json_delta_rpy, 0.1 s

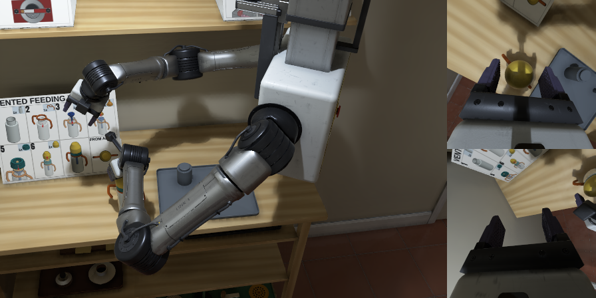R 620 100 387, 52 -5 -85, -85 -14 -51, 70. L 508 87 179, 47 -38 -80, -63 -78 0, 72. Base. Camera -95 1052 1253, 21 -72 -66, -95 -32 5

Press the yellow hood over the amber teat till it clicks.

{"left": {"position": {"x": -6.7, "y": 16.1, "z": 14.8}}}
